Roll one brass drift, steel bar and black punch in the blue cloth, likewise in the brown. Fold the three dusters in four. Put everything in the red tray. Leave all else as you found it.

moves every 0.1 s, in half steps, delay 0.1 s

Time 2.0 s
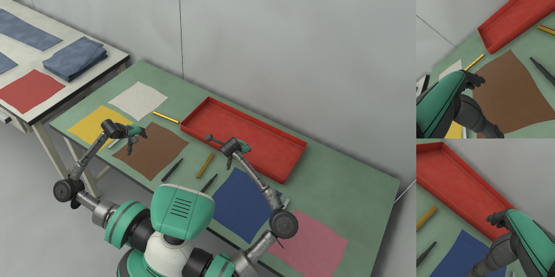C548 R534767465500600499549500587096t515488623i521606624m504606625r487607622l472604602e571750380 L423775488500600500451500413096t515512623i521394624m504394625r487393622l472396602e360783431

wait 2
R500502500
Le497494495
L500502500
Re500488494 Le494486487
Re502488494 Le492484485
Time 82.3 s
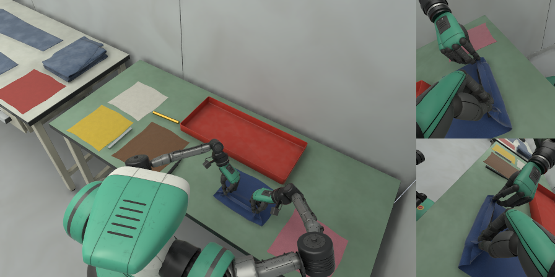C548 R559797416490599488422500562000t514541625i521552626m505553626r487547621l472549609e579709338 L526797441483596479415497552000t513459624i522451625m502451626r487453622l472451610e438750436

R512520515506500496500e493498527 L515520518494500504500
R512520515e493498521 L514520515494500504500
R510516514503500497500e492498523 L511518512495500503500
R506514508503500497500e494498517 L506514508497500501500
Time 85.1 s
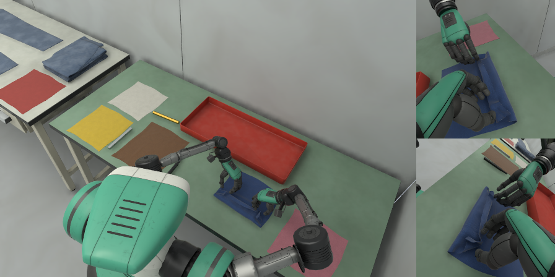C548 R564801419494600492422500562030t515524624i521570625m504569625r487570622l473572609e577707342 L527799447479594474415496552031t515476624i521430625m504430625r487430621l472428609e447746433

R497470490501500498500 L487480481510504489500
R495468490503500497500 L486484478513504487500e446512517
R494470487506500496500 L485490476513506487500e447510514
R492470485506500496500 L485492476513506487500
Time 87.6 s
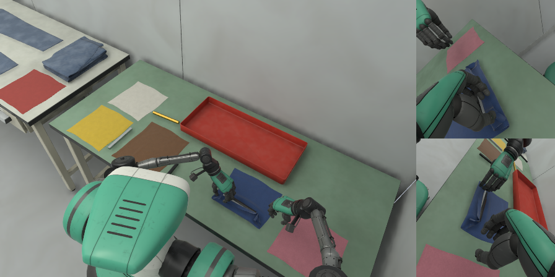C548 R578782398506600498432505573030t515524624i521570625m504569625r487570622l473572609e578699311 L520799435500600500421500562031t515476624i521430625m504431625r487430621l472428609e422755438

R546498444498516499500e493532439
R534506448499516502500e492540442
R521512456499514504500e492550449
R506518468500510506500e493562459
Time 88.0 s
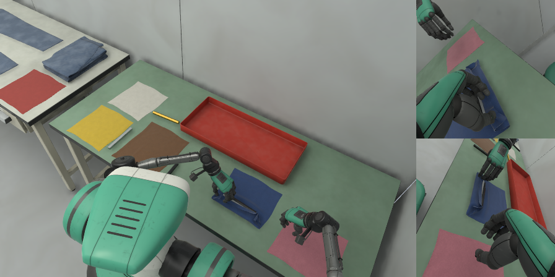C548 R586782388505600498440505580030t515524624i521570625m504569625r487570622l473572609e577706297 L520799435500600500422500562031t515476624i521430625m504431625r487430621l472428609e422755438

R494524481501506509500e495568471
R479526495501504511500e496572482
R465526509501500511500e497574497 Le500502500
R454524524501494509500e499576510
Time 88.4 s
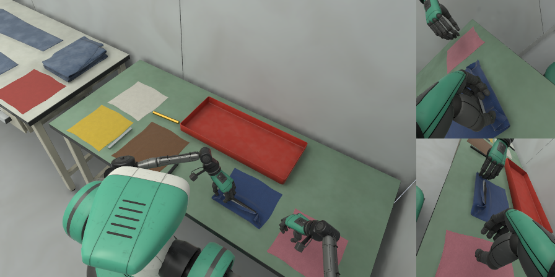C548 R583787385498600498444500583030t515524624i521570625m504569625r487570622l473572609e576719291 L520799435500600500422500562031t515476624i521430625m504431625r487430621l472428609e422754438

R446516541502490507500e502570526
R442514548501486504500e502566537
R438506553501484503500e504558546
R437500555502484501500e503548547
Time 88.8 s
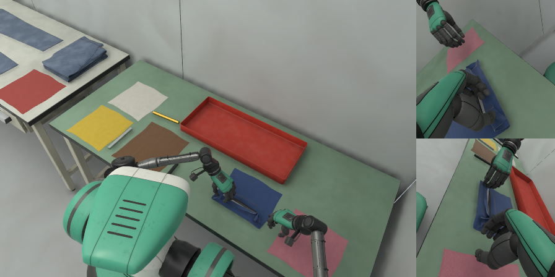C548 R572791393493600499437497578030t515524624i521570625m504569625r487570622l473572609e576734295 L520799435500600500421500562031t515476624i521430625m504431625r487430621l472428609e422755438

R440496553503484499500e504538552
R443492550503482497500e504528552
R447490545502484494500e502522549
R453488539502486494500e502516545
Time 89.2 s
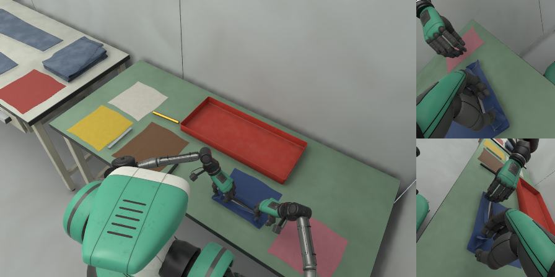C548 R560790404495600499428497569030t515524624i521570625m504569625r487570622l473572609e576742306 L520799435500600500421500562031t515476624i521430625m504431625r487430621l472428609e422755438

R462488531502488494500e502510539
R471490524502490494500e502504532
R480492516501492496500
R488494511
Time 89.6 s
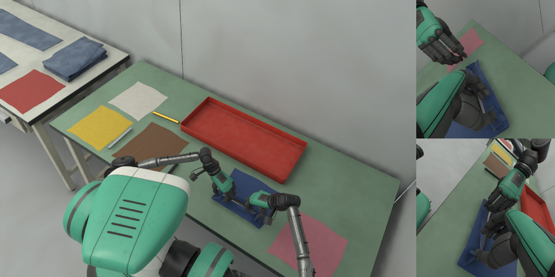C548 R553788410500600500422500563030t515524624i521570625m504569625r487570622l473572609e577745314 L520799435500600500422500562031t515476624i521430625m504431625r487430621l472428609e422755438

hold
hold
hold
R496506499503500499500 L501500496501500498500
R494512498503500497500 L500500494503500497500
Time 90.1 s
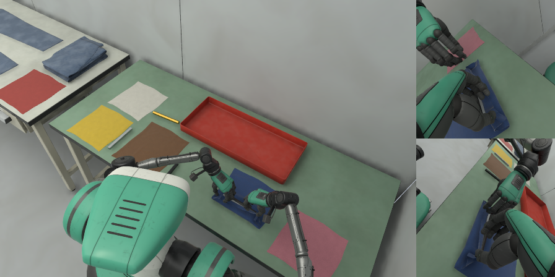C548 R552787411500600500422500562030t515524624i521570625m504569625r487570622l473572609e577745316 L520799435500600500421500562031t515476624i521430625m504431625r487430621l472428609e422755438

R491520495504500495500 L501500492506500496500
R490526492506500496500 L501502490506500496500
R489534494508500494500 L502504488508500494500
R489536494509500492500 L502506488509500492500
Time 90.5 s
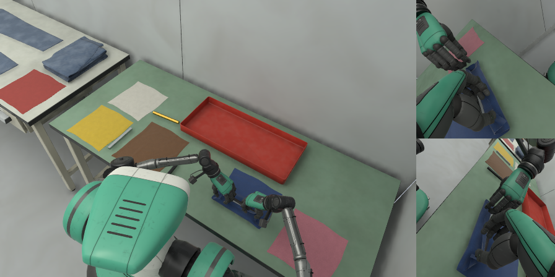C548 R550792411503600503422500562030t515524624i521570625m504569625r487570622l473572609e576746314 L521799434503600503422500562031t515476624i521430625m504431625r487430621l472428609e420755438

R489536496511500491500 L501508490509500492500
R491534497511500491500 L501510492509500492500
R493530496509500492500 L501510492511500493500
R497526497508500494500 L502510494509500492500
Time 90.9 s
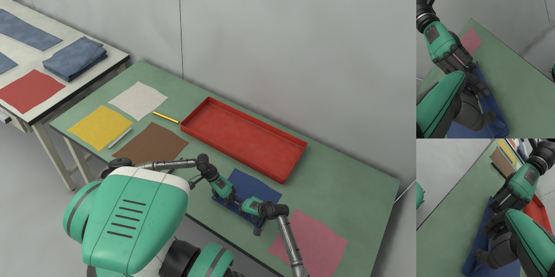C548 R548799410509599511422500562030t515524624i521570625m504569625r487570622l473572609e576746310 L521801432508599510422500562031t515476624i521430625m504431625r487430621l472428609e418757437

R500522500 L502514501506500496500
R503520505503500499500 L503518505
R506512508 L506514508
R509506511 L509506511
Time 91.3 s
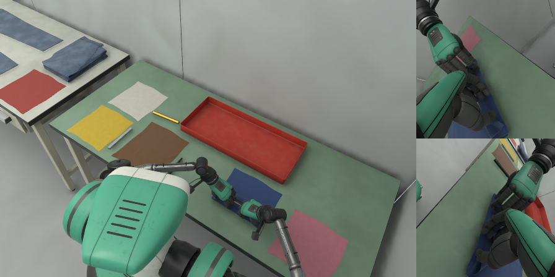C548 R548804410511599514422500562030t515524624i521570625m504569625r487570622l473572609e575747309 L522804432510598514422500562031t515476624i521430625m504431625r487430621l472428609e417758436

R514500515 L512500515
R515500518 L515500518t501496500m500501500r500504500l500504500
R514502520 L517502518t501491499i500503500m500502500r500505500
R514502520 L516504520t501486497i500506499m500504499l500504500
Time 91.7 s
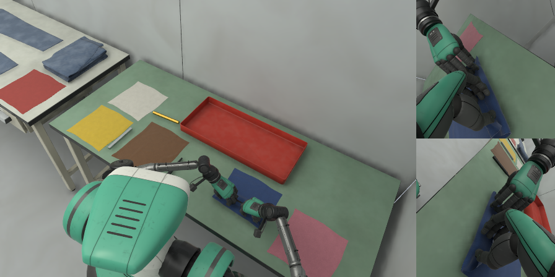C548 R551804414510599514422500562030t515524624i521570625m504569625r487570622l473572609e575749311 L524805435510599514422500562028t515474624i521430625m504431625r487432621l472430609e419758436

R516500520 L514502520t501490498m500504499r500503500l500503500
R516500520i500500501 L514502522t500497500r500503500l500503500e516490503
R514500520 L514502522t499503501i500500501m500501500r500503500l500503500
R514500520 L514502520t499505501i500499501
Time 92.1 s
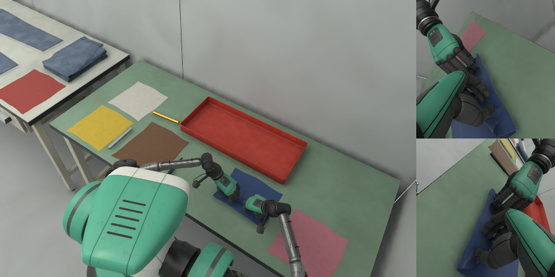C548 R554805418510599514422500562030t515524624i521570625m504569625r487570622l473572609e574751315 L527805439510599514422500562014t516464622i521436624m504435624r487437621l472435609e423757436

R516502520 L516502520m500501501r500502500l500502500
R516504520 L516502520t500503501
R514506520 L516506520t500502501
R515506518 L515508518r500501500l500501500
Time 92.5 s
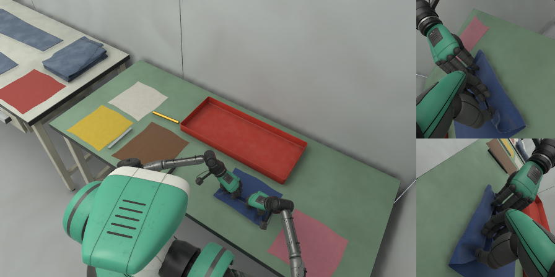C548 R557805422510599514422500562030t515524624i521569626m504569625r487570622l473572609e574752319 L531805443510599514422500562018t515469624i521435625m504436625r487439621l472437609e427756436

R514508515 L511510516
R513510513i500501500 L510512514r500501500
R509510510 L507510511
R508510507 L506512508
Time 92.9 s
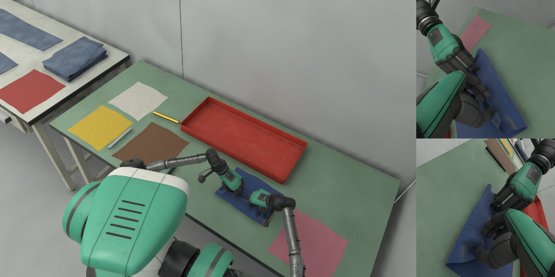C548 R559805425510598514422499562030t515524624i521568625m504569625r487570622l473572609e573753322 L533806446511598513422500562018t515470624i521436624m504436625r487440621l472438609e431755435

Lt500501500
R504510501
L499510504
Ri499502500
Rr500498500l500499500
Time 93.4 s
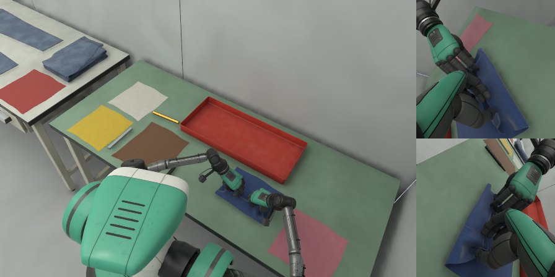C548 R560805425510598514422499562030t515524624i521568625m504569625r487570622l473572609e573754323 L534806446511598513422500562019t515471624i521437624m504436625r487440621l472438609e432755435

R504502499t500505499i500498500m500498499r500494500l500494500 L499504504t500501500i500497501m500499500r500498500l500498500
R504492499t501511498i500495500m500497499 L499494504t500503500i500496501m500497500r500494500l500494500
R504480501t501516497i500492499m500496499 L501482504t500504500i500495501m500496500r500492500l500492500
R501470503t501511497m500496499r500498500l500498500 L501470504
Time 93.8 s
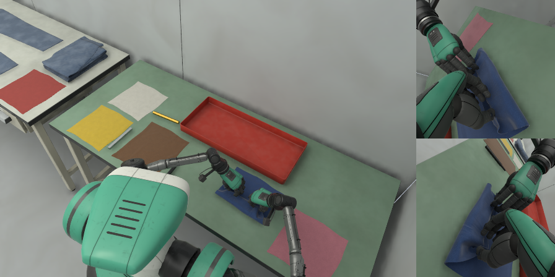C548 R560805425510599514422500562020t516531623i521565625m504567625r487565622l472566609e573754323 L534805447511599513422500562023t515472624i521434625m504434625r487436621l472434609e432755435

R503468503501500498500t499491502i500505501m500502501r500505500l500505500 L501468504501496498500
R504470506503500497500r500505500 L500472506501494496500
R510476508 L501478511503494497500r500499500
hold
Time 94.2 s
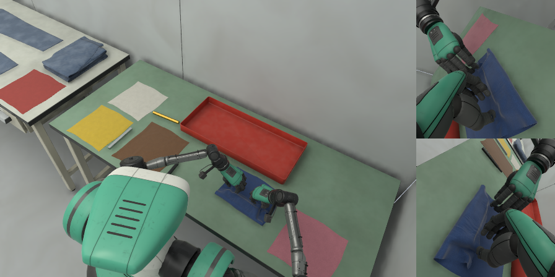C548 R561799426512598515422500562025t515527624i521568625m504568625r487568622l472570609e574752323 L534799448512598515420501560028t515474624i521432625m504432625r487432621l472429609e431753437

L501496504
R500500500
Ri500499500 Li500501500r500501500
R504496506503500499500l500499500 L503498505501500498500t501497500m500501500
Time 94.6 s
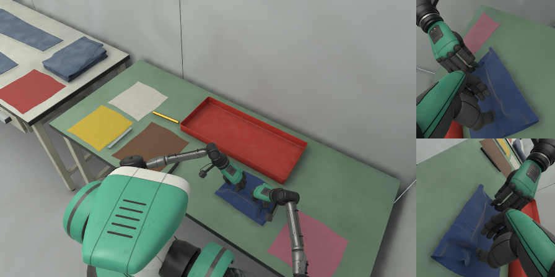C548 R562798427512598515422500562028t515525624i521568626m504568625r487569622l472571609e574751324 L534798449512598516419500559028t515475624i521432625m504432625r487431621l472429609e430752437

R511496512505500497500 L506496515504500495500t500500501m499500500
R523494520508498496500 L509492529507498492500m499500500
R531494527511498493500 L512492538508498490500t500501500m500499500
R533494532511498491500 L515492543508498488500m501500500
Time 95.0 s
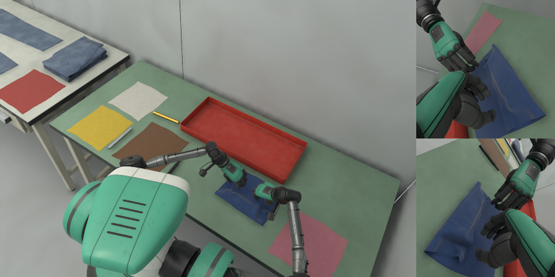C548 R565797430514597519421499561028t515525624i521568625m504568625r487569622l472570609e574752325 L535797453515597519419502559027t515474625i521433625m503432625r487432621l472429609e431752437

R531496532513498492500 L515496543510498489500
R532496530513498494500 L515498543510498489500
R533498528513498494500 L516498541510498489500
R533500528511500491500 L516500539510498489500
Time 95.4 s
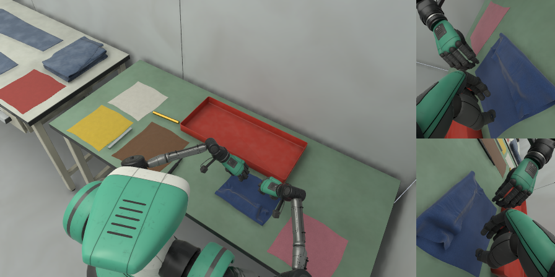C548 R572796437518594527420498560028t515525624i521568625m504568625r487569622l472570609e573752328 L539796462523594525419504558027t515474624i521433625m504432625r487432621l472429609e432752437

R531502527511500491500 L514502539510500489500
R529508527511498493500 L514508539508500490500
R532514525510498495500 L514516539508498490500
R532522525510498495500 L518524535507498492500
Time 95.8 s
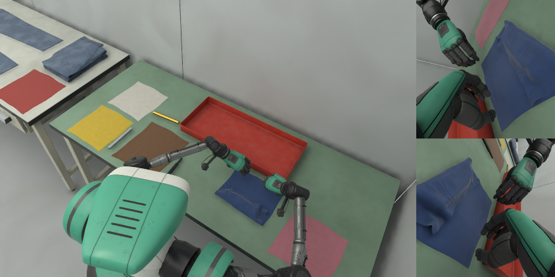C548 R579797442523591535419498559028t515525624i521567625m504568625r487569622l472570609e572753332 L542797471529591530419507558027t515474624i521433625m504432625r487432621l472429609e435752436

R530528523509498492500 L516528535507498492500
R523526518508498494500 L514524528506500494500
R517520512506498496500 L508520520504500495500
R508510507 L505508510503500497500
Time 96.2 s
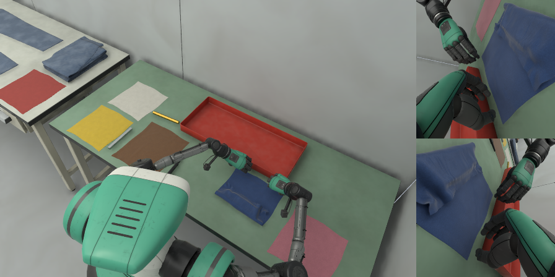C548 R584802447525588540419497558028t515525624i521567625m504568625r487569622l472570609e570756336 L545803477534588534419508558027t515474624i521433625m504432625r487432621l472429609e441752433

hold
hold
hold
R500502500 L500504500
R500506500 L500506500
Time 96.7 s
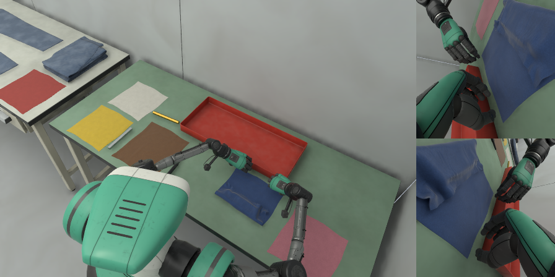C548 R585803448526588541418497558028t515525624i521567625m504568625r487569622l472570609e569756337 L546803478534587535419509558027t515474624i521433625m504432625r487432621l472429609e442752432

R500508500502500501500 L500510500
R500510500 L500510500
R500512500501498503500 L502512501500498500500
R499512502 L502512501
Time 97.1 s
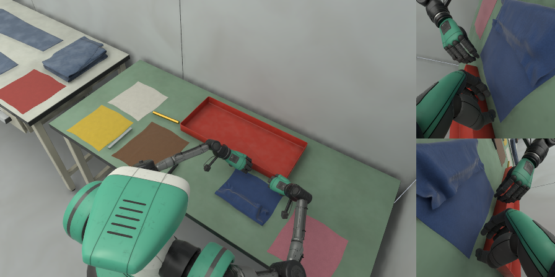C548 R585805448526587542418497558028t515525624i521567625m504568625r487569622l472570609e569757337 L546805478534587535419509558027t515474624i521433625m504432625r487432621l472429609e443752432

R501512503 L502512501
R502512501502500501500 L500512500501500503500
R502512501 L500512500
R500510500 L500512500
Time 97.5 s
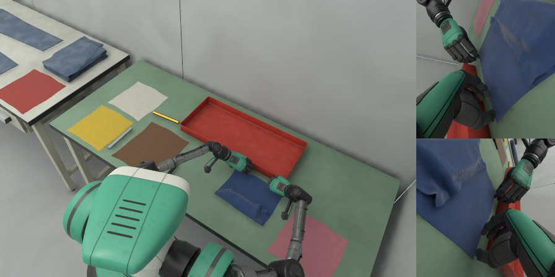C548 R585807448524587542418495557028t515525624i521567625m504568625r487569622l472570609e568758339 L546808478534587536419508557027t515474624i521433625m504432625r487432621l472429609e444753431

R499508502499498502500 L500510500
R499508502 L500510500
R501504503
hold
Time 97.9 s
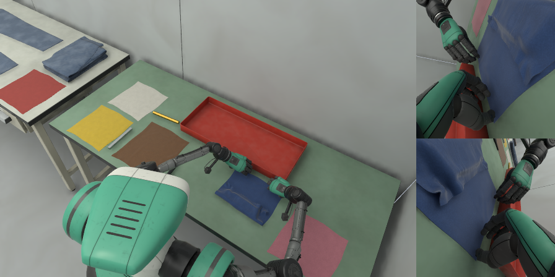C548 R585809448523587543417494556027t515525624i521567625m504568625r487569622l472570609e567758340 L546809478533587536418507557027t513474624i521433625m504432625r487432621l472429609e445753430

Ri501501500 Lt503500501
Li500499501
Rt500503500i501497500m500497500r500497500l500497500 L500508500t502498501i500501501m500503500r500502500l500503500
R499504502500500500500t500505500i500495500m500495500r500495500l500495500 L503508499t502495500i500505500m500505500r500504500l500505500
R497504503t500505500m500495500r500495500l500495500 L505508497t502494500i500506500m500505500r500504500l501505500
R494504504t500505500i500494500m500495500r500495500l500495500 L506508496t502493500i500507500m500505500r500504500l501505500
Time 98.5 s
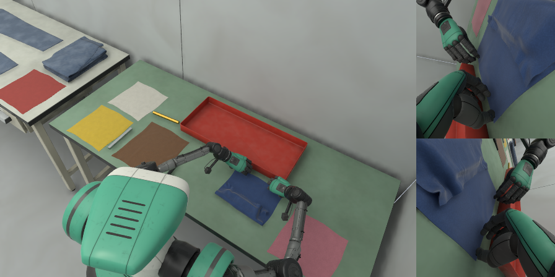C548 R585809449523587543417494556023t515528624i521566626m504566625r487566622l472567609e567758340 L546809478533587536418507557024t513473625i521433626m504435625r487434621l472432609e446753430

R496504505t500504500i500494500m500495500r500495500l500495500 L505508497t501494500i500506500m500505500r500504500l500505500
R494504504t500504500i500494500m500495500r500495500l500495500 L505508497t501495500i501507500m500505500r500504500l500505500
R496506505t500505500i500493500m500495500r500495500l500495500 L504508499t501494500i501507500m500505500r500504500l500505500
R494506506t500505500i500493500m500495500r500495500l500495500 L505508497t500495500i500507500m500505500r500504500l500505500
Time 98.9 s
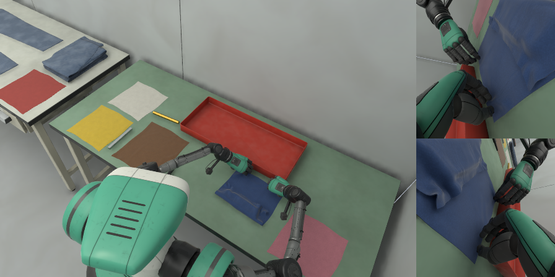C548 R584809449523587543417494556011t515533624i521560626m504559626r487560622l472561609e567758340 L548809477534587536419508557009t515465625i521441626m504441625r487439621l472439609e447752430

R496506505t500505500i500493500m500494500r500495500l501495500 L503510497t500495500i500508499m500505500r500505500l500505500
Rt500505500i500492499m500494500r500494500l501495500 Lt500494500i500508498m500505500r500505500l500505500
Rt500505500i500492498m500494500r500494500l500495500 Lt500494500m500505500r500505500l500505500
Rt500506500m500494500r500494500l500495500 Lt500494499m500505499r500505500l500505500
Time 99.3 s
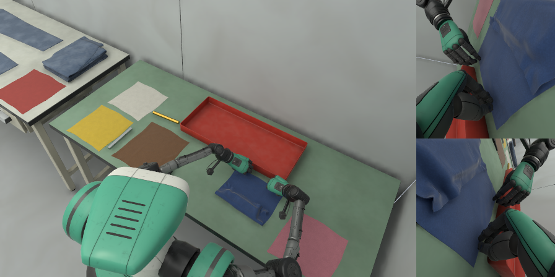C548 R583809450523587543417494556000t515539625i521553626m504552626r487553622l473554609e567759340 L549808476534587536419508557000t515460625i521448626m504448626r487445621l472445609e448752429

R500506500t500506499l500496500 Lt501491497i500507498m500502499r500507500l501504500
Rt500507499 Lt503476489i499515494m500505496
Rt502516494i499490496m501495497 Lt505464480i497522489m501509494
Rt504530485i498482492m501491494 Lt506461477i496523488m501510494l500501500
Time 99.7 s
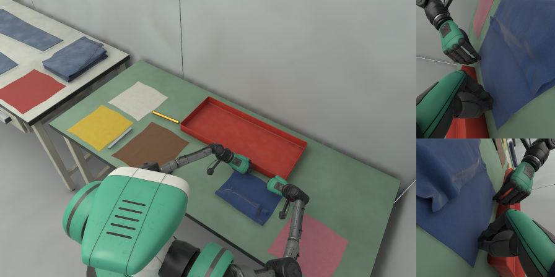C548 R583809450523587543417494556000t515541626i521551626m504548626r487547622l472549609e567759341 L549808476534587536419508557000t514456625i523450625m504450625r487452622l473450609e448752429

Rt506540476i497476488m501488492 Lt506465480i495520490
Rt506537478i497476488m502489494
Li497521489
Rm501490494
